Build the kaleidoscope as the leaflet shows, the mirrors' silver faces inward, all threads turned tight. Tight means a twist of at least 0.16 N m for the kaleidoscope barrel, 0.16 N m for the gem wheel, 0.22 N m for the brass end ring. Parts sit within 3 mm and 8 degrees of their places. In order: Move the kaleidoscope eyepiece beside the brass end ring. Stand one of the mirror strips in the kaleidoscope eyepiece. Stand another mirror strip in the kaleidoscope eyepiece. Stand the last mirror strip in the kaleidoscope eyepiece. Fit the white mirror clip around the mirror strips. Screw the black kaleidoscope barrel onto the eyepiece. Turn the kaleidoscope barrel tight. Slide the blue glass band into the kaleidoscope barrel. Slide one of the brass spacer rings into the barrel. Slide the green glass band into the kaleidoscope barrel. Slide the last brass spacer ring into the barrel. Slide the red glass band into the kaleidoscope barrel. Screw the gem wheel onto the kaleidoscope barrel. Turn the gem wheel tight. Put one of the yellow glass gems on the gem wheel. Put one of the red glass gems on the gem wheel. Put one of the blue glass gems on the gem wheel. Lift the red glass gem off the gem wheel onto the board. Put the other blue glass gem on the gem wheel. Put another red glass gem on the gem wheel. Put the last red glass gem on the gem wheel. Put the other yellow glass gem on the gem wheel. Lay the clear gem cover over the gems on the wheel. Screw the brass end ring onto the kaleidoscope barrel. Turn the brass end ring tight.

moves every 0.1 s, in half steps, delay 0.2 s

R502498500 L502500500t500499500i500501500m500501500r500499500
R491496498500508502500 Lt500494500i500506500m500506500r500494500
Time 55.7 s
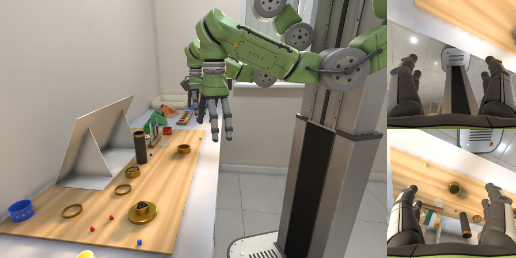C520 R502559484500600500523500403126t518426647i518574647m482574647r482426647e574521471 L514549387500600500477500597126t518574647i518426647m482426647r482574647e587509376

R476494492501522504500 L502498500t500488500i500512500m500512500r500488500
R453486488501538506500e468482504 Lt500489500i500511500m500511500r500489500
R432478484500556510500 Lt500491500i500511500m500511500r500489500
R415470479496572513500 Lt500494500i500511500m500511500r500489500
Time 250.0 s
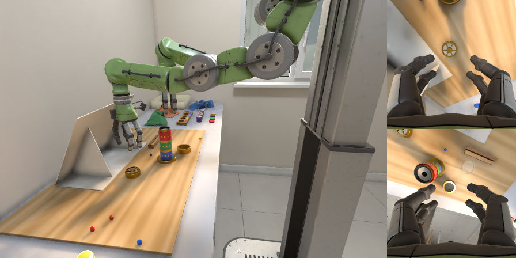C520 R473556483499600499484501599060t519462646i518538647m482538647r482462647e548510474 L439577425501600500570499428070t518546647i518460647m482460647r482540647e509511395

R524474613502532499500e491482534 Lt500500499i500498500m500497500r500502500
R523484604502528499500e489488535 Lt500498500i500498500m500498500r500502500
R518496588502524499500e489496531 Lr500501500
R515506569502518499500e490504525
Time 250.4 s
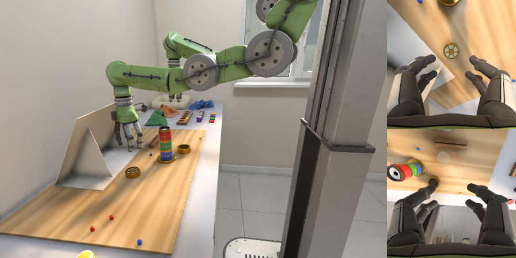C520 R478549508500600499509501600060t519462646i518538647m482538647r482462647e548507482 L439578426500600500569500427065t518543646i518461647m482461646r482539647e509511395

R512512542503510501500
R507510519503506501500
R503504505
hold
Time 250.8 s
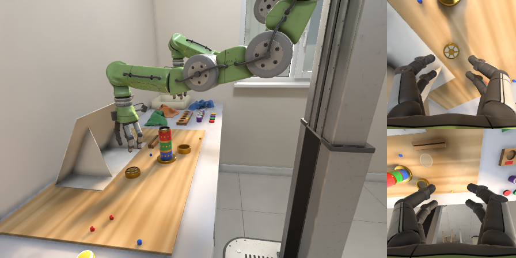C520 R481551521500600499521501598060t519462646i518538647m482538647r482462647e547508485 L439578426500600500569500427063t518540647i518460647m482460646r482540647e509511395

hold
hold
hold
hold
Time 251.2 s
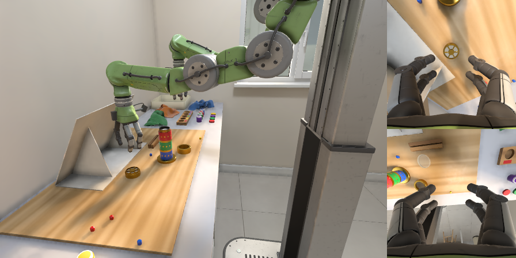C520 R481551522500600500521500598060t519462646i518538647m482538647r482462647e547508486 L439578426500600500569500427063t518540647i518460647m482460646r482540647e509511395

R501498494
hold
hold
hold
R502502499 L501502497
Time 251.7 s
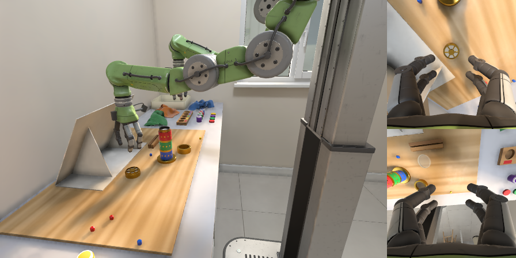C520 R481551521500600500521500598060t519462646i518538647m482538647r482462647e547508485 L439578426500600500569500427063t518540647i518460647m482460646r482540647e509511395

R502514499e497514502 L502514499e497536499
R502530499e497532502 L503530498e498554501
R502542496e497546502 L503544498e498554501
R501548497e497550502 L499548498e496546500
R502552499e498550501 L502550499e496546500
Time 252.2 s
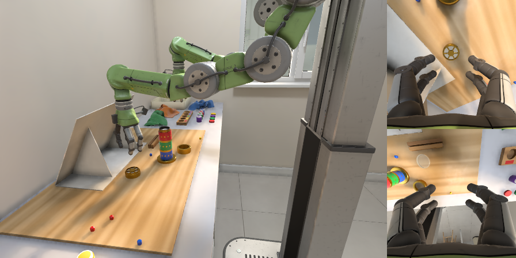C520 R481556521500600500521500598060t519462646i518538647m482538647r482462647e547514485 L439583426500600500569500427063t518540647i518460647m482460646r482540647e509520395

R502544499e498546501 L502544499e498544501
R503534498e497538502 L503534498e498540501
R503516498e497522502 L502518499e497524499
hold
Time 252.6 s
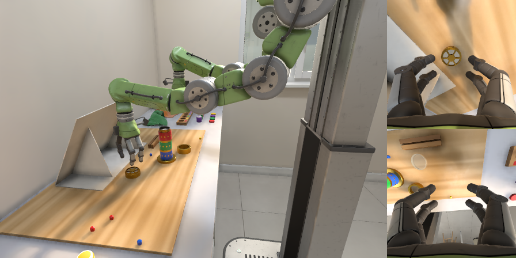C520 R481567521500600500521500598060t519462646i518538647m482538647r482462647e547524485 L439594426500600500569499427063t518540647i518460647m482460646r482540647e509530395

hold
L502498496
hold
hold
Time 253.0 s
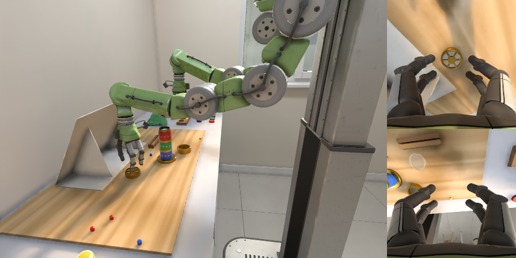C520 R481568521500600500521500598060t519462646i518538647m482538647r482462647e547525485 L439595426500600500569500427063t518540647i518460647m482460646r482540647e509531395

hold
hold
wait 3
L502514499
L501528497
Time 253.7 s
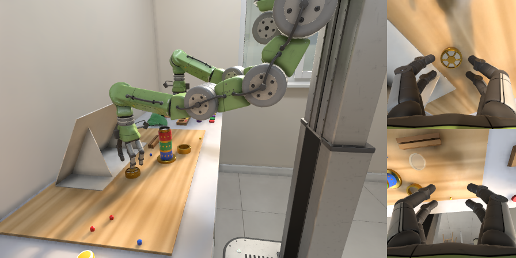C520 R481569521500600500521500598060t519462646i518538647m482538647r482462647e547525485 L439595426500600500569500427063t518540647i518460647m482460646r482540647e509531395

L502532496
L501530494501500502500
L501528497
L502526499t500497500i500503500m500503500r500497500
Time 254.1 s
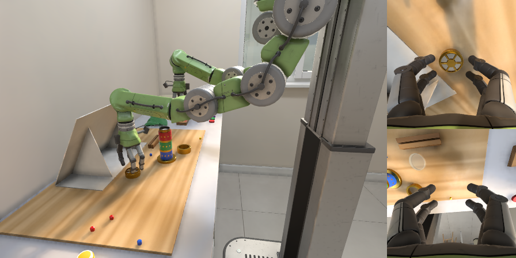C520 R481569521500600500521500598060t519462646i518538647m482538647r482462647e547525485 L438602425500600500569500427063t518540647i518460647m482460646r482540647e509533395

L502522499t500495500i500505500m500505500r500495500
L503518498t500495500i500505500m500505500r500495500
L503510498t500495500i500505500m500505500r500495500
Lt500495500i500505500m500505500r500495500
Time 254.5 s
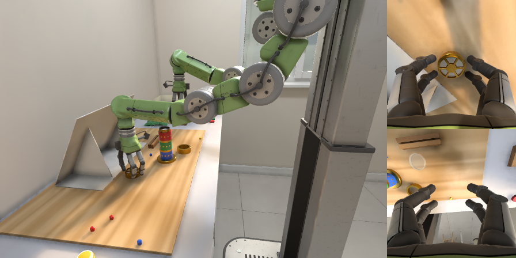C520 R481569521500600500521500598060t519462646i518538647m482538647r482462647e547525485 L438607426500600500569500427055t518535647i518464647m482464647r482536647e509534395

Lt500495500i500505500m500505500r500495500
Lt500494500i500505500m500505500r500495500
Lt500498500i500505500m500501500r500495500
Lt500495498i500508498m500507498r500492498
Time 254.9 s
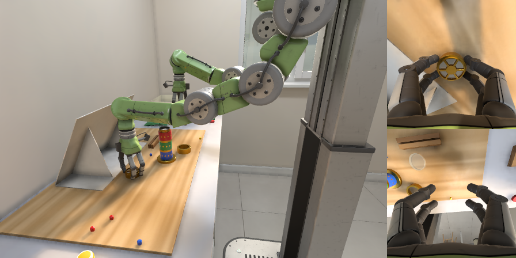C520 R481569521500600500521500598060t519462646i518538647m482538647r482462647e547525485 L438607426500600500569500427045t518530647i518469647m482468647r482531647e509534395

Lt500483495i500523493m500524493r500477493
Lt500473490i500537485m500538485r500464485
L502490499t500471489i500540482m500540483r500460482
L502480499
L501476497
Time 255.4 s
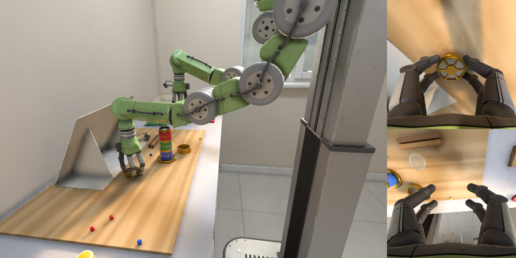C520 R481569521500600500521500598060t519462646i518538647m482538647r482462647e547525485 L438607425500600500569500427040t519527646i518472646m482471646r482528646e509534395

L503478498t499473489
L502486499
L502494499
hold
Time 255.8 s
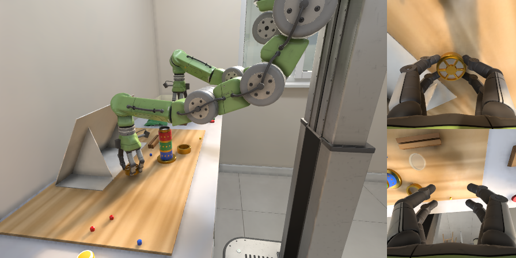C520 R481569521500600500521500598060t519462646i518538647m482538647r482462647e547525485 L438603426500600500569500427039t519527646i518472646m482471646r482528646e509534394

hold
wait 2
L504480500
L508458505500502500500
L516432514500504500500
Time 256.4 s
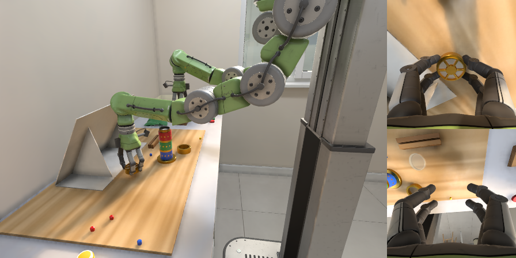C520 R481569521500600500521500598060t519462646i518538647m482538647r482462647e547525485 L438603426500600500569500427039t519527646i518472646m482471646r482528646e510534394

L526414522500506500500
L538400537500508500500
L549396551499510498500
L559400562499512498500
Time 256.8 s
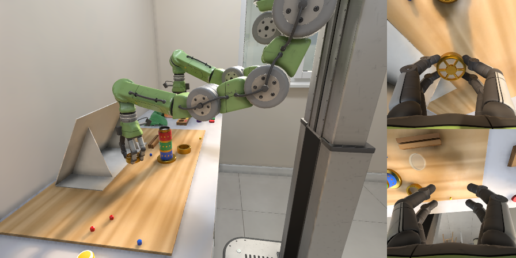C520 R481569521500600500521500598060t519462646i518538647m482538647r482462647e547525485 L442587429499600500566501425039t519527646i518472646m482471646r482528646e513530396

L567410568499512498500
L572426572499512498500
L572442572501510497500
Re498502501 L563464565501508497500e522470527
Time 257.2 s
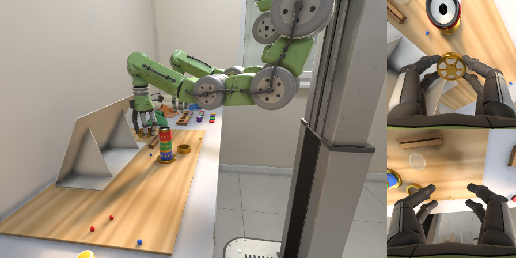C520 R481569521500600500521500598060t519462646i518538647m482538647r482462647e547525485 L455567443499600500560500420039t519527646i518472646m482471646r482528646e519523402

L548484550500506500500
L529504527500504500500
L514518508
L504512500
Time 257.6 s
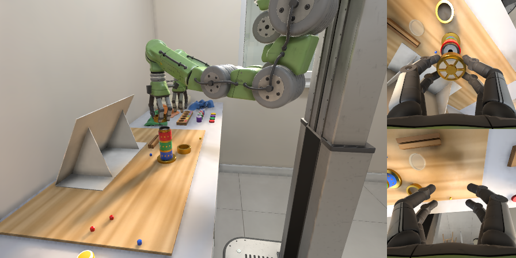C520 R481569522500600500521500598060t519462646i518538647m482538647r482462647e547525485 L467561456499600500555500416039t519527646i518472646m482471646r482528646e523519406

hold
hold
Li501540482m501539483r501461482
hold
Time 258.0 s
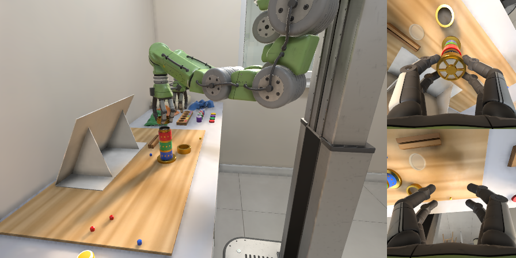C520 R481569521500600500521500598060t519462646i518538647m482538647r482462647e547525485 L468563457500600500555500416039t519527646i518472646m482471646r482528646e523521406

Li501540481m501539482r501461482
Li501540481m501539482r501461482
Li501540482m501539483r501461482
Li501539482m501539483r501461482
Li501539482m501539483r501461482
Li501539482m501539483r501461482
Li501539482m501539483r501461482
Li502539482m502539483r502461482
Li502539482m502539483r502461482
Li502539482m502539483r502461482
Li502539482m502539483r502461482
Li502539482m502539483r502461482
L501498497i502539482m502539483r502461482
Li502539482m502539483r502461482
Li502539482m502539483r502461482
L502498496i502539482m502539483r502461482
Li502539482m502539483r502461482
L502504496i502539482m502539483r502461482
L503516498500502500500i502539482m502539483r502461482
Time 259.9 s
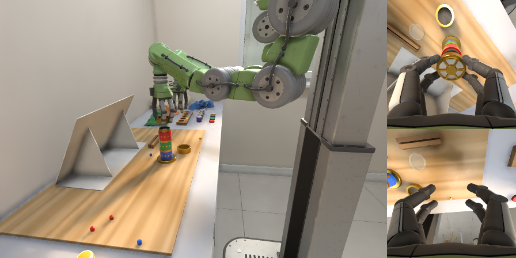C520 R481569521500600500521500598060t519462646i518538647m482538647r482462647e547525485 L468563457500600500555500416039t519527646i518472646m482471646r482528646e523521406

L504524500i502539482m502539483r502461482
L504524500i502539482m502539483r502461482
L503520498i502539482m502539483r502461482
L503518498t498473489i502539482m502539483r502461482
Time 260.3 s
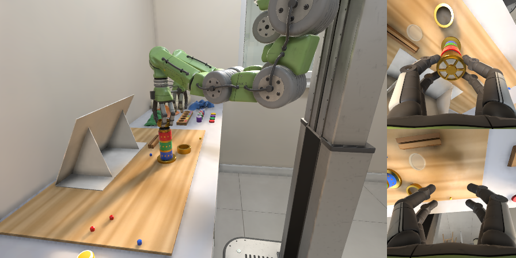C520 R481569521500600500521500598060t519462646i518538647m482538647r482462647e547525485 L468568457500600500554500416039t519527646i518472646m482471646r482528646e523524406

L501514497i502539482m502539483r502461482
L501514497i502539482m502539483r502461482
L503510498i502539482m502539483r502461482
Li502539482m502539483r502462482
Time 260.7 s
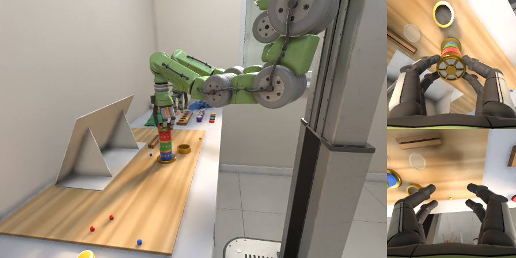C520 R481569521500600500521500598060t519462646i518538647m482538647r482462647e547525485 L468572457500600500554500416039t519527646i518472646m482471646r482528646e524526406

L502506496i502539482m502539483r502462482
Li502539482m502539482r502462482
Li502539483m502539483r502462483
Li502539482m502539483r502462483
Li502539482m502539483r502462483
Li502539483m502539483r502462483
Li502539483m502539483r502462483
R508500495500494500500t500494500i500505500m500506500r500495500 Li502539483m502539483r502462483
R519504488500486500500t500488500i500511500m500511500r500489500 Li502539483m502539483r502462483
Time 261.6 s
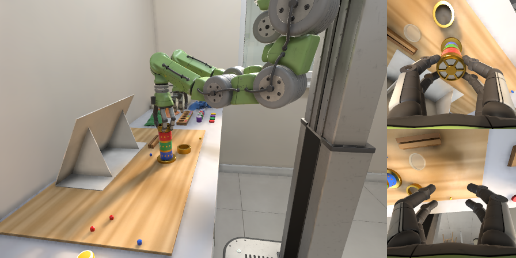C520 R481569521500600500521500598060t519462646i518538647m482538647r482462647e547525485 L468572457500600500554500416039t519527646i518472646m482471646r482528646e524526406

R531514482500476500500t500484500i500516500m500516500r500485500 Li502539482m502539483r502462483
R538528478500466500500t500486500i500515500m500515500r500485500 Li502539482m502539483r502462483
R535532480500466500500 Li502539483m502539483r502462483
R525528487500476500500 Li502539483m502539483r502462483
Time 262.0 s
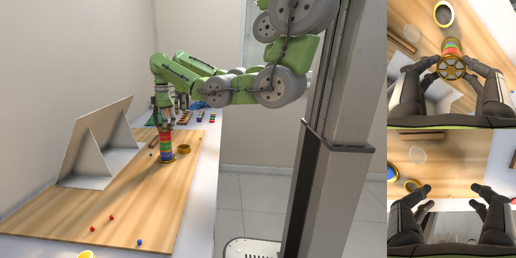C520 R486571519500600500508500600087t519448647i518551647m482551647r482449647e552529482 L468572457500600500554500416039t519527646i518472646m482471646r482528646e524526406

R513518494500488500500 Li502539483m502539483r502462483
R505508497 Li502539483m502539483r502462483
Li502539483m502539483r502462483
Li502539483m502539483r502462483
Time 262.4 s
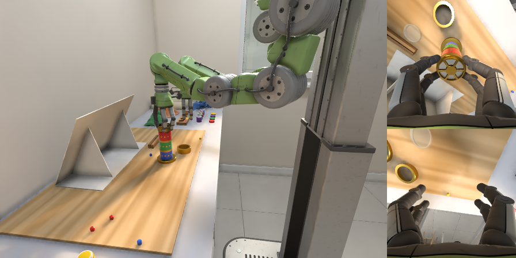C520 R490576517499600500492500600099t519442646i518558647m482558647r482442647e556533481 L468572457500600500554500416039t519527646i518472646m482471646r482528646e524526406

Li502539483m502539483r502462483
R494500499504494500500 Li502539483m502539483r502462483
R483506499512482504500 Li502539483m502539483r502462483
R475512495520466506500 Li502539483m502539483r502462483
R473518487526450507500 Li502539483m502539483r502462483
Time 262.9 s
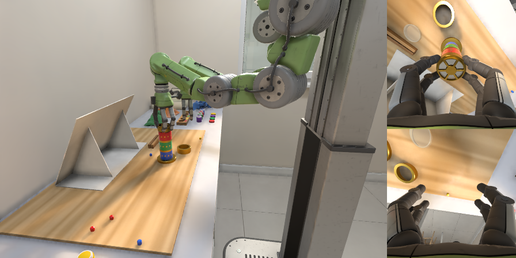C520 R489577517499600502489497599099t519442646i518558647m482558647r482442647e555534480 L468572457500600500554500416039t519527646i518472646m482471646r482528646e524526406

R478520476529432508500 Li502539483m502539483r502462483
R492522465529418505500e541554471 Li502539483m502539483r502462483e500500500
R507522455529410501500 Li502539482m502539483r502462483
R519522445525406498500 Li502539482m502539482r502462482
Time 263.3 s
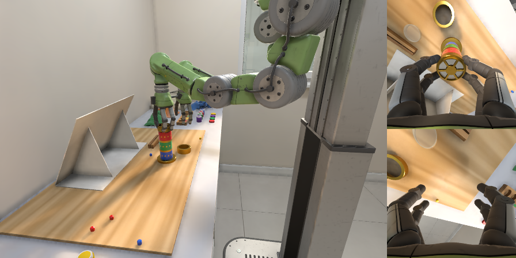C520 R483581514489598519449478583099t519442646i518558647m482558647r482442647e561544475 L468572457500600500554500416039t519527646i518472646m482471646r482528646e524526406

R528522437524404497500 Li502539483m502539483r502462483
R537526431526404496500 Li502539483m502539483r502462483
R541526426526406496500 Li502539483m502539483r502462483
R542526421527410494500 Li502539483m502539483r502462483
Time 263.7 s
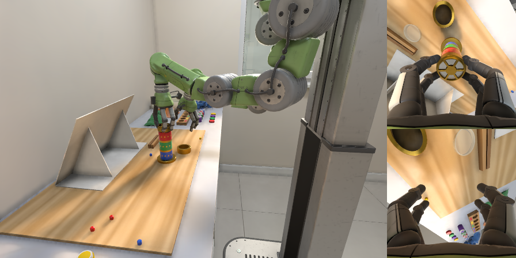C520 R487586502474593526409468524099t519442646i518558647m482558647r482442647e578551469 L468572457500600500554500416039t519527646i518472646m482471646r482528646e524526406

R540528418529414498500 Li502539483m502539483r502462483
R536528415531418500500 Li502539483m502539483r502462483
R528528413533426500500 Li502539483m502539483r502462483
R515530412535436503500 Li502539483m502539483r502462483
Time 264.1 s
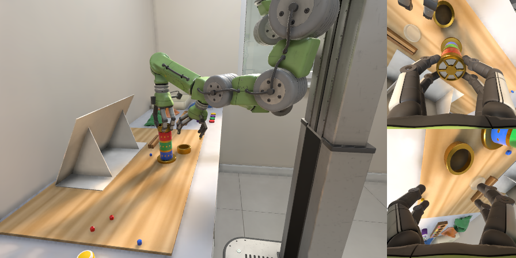C520 R496592485460588524415473456100t519442646i518558647m482558647r482442647e599551471 L468572457500600500554500416039t519527646i518472646m482471646r482528646e524526406

R495530413535448506500 Li502539483m502539483r502462483
R472530416536464508500 Li502539483m502539483r502462483
R452524424534482512500 Li502539483m502539483r502462483
R436518434529500515500 Li502539483m502539483r502462483
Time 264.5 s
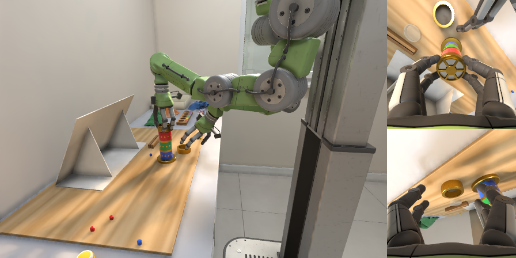C520 R496598466447580526444489418100t519442646i518558647m482558647r482442647e598552481 L468572457499600500554500416039t519527646i518472646m482471646r482528646e524526406

R430510445522510517500 Li502539483m502539483r502462483
R430502457516516518500 Li502539483m502539483r502462483
R440502477510516515500 Li502539483m502539483r502462483
R453506497505510508500 Li502539483m502539483r502462483
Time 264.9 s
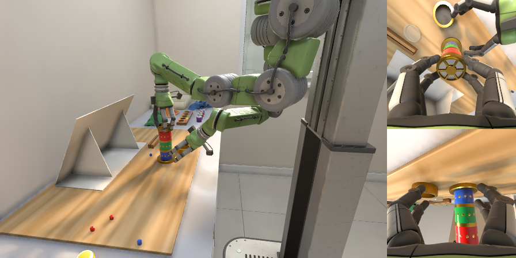C520 R482601454439567543443501418100t519442646i518558647m482558647r482442647e579557472 L468572457500600500554500416039t519527646i518472646m482471646r482528646e524526406

R460510516502504503500 Li502539483m502539483r502462483
R462514526 Li502539483m502539483r502462483
R467514526 Li502539483m502539483r502462483
R479510518 Li502539483m502539483r502462483
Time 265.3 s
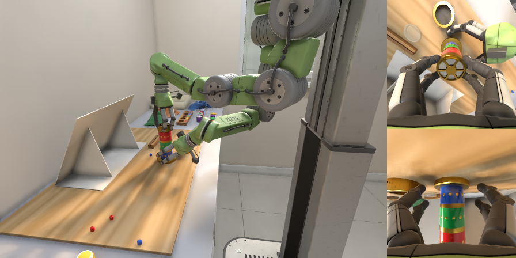C520 R471603454438561549438501422100t519442646i518558647m482558647r482442647e572558467 L468572457500600500554500416039t519527646i518472646m482471646r482528646e524526406

R489504509t500509500i500496500m500495500r500505500 Li502539483m502539483r502462483
Rt500515500i500490500m500490500r500511500 Li502539483m502539483r502462483
Ri500489500m500489500r500512500 Li502539483m502539483r502462483
Rt499500500i500489500m500489500r500511500 Li502539483m502539483r502462483
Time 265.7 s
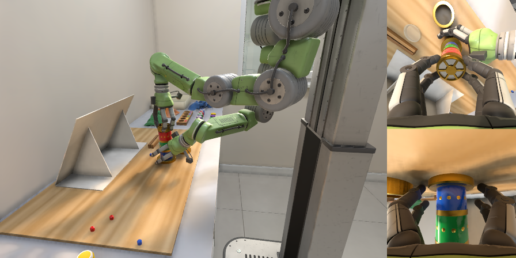C520 R466605458438561549438500422093t519448647i518557647m482555647r482445647e571558467 L468572457500600500554500416039t519527646i518472646m482471646r482528646e524526406

Rt500493500i500489500m500496500r500505500 Li502539483m502539483r502462483
Ri500499500m500495500r500504500 Li502539483m502539483r502462483
Rt500504500i500490500m500491499r500509499 Li502539483m502539483r502462483
Rt500522499i500471497m500471495r500528495 Li502539482m502539483r503462483
